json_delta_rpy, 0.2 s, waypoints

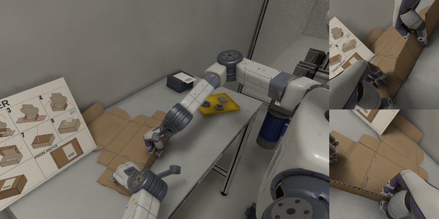R 500 -38 23, -15 2 -99, 99 -6 -15, 0, tips 12 37 123, 20 47 122, 4 51 122, -13 54 121, -28 56 110. L 493 120 21, 20 -10 -97, -89 39 -23, 31, tips 16 -23 125, 21 -69 125, 4 -69 125, -13 -70 122, -27 -72 109. Base. Camera 171 491 675, 41 -71 -57, -84 -54 7

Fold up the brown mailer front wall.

{"right": {"position": {"x": 8.8, "y": -3.5, "z": -2.0}, "rotation": {"roll": 0.0, "pitch": 0.0, "yaw": -1.5}, "thumb": {"thumb_x": 9.3, "thumb_y": 37.4, "thumb_z": -21.2}, "index": {"index_x": -1.0, "index_y": -14.0, "index_z": -8.0}, "middle": {"middle_x": 0.4, "middle_y": -5.1, "middle_z": -2.8}, "ring": {"ring_x": 1.4, "ring_y": -6.2, "ring_z": -1.9}, "little": {"little_x": -1.0, "little_y": -2.4, "little_z": -0.6}}, "left": {"position": {"x": 14.4, "y": 1.2, "z": -4.9}, "rotation": {"roll": 0.2, "pitch": -1.1, "yaw": 0.0}, "grip": 0.18, "thumb": {"thumb_x": -5.9, "thumb_y": -22.8, "thumb_z": -6.1}, "index": {"index_x": 0.0, "index_y": 0.7, "index_z": 0.5}, "little": {"little_x": -0.1, "little_y": 0.2, "little_z": 0.0}}, "base": {"forward": 0.0, "left": -0.1, "turn_left": 0.0}}
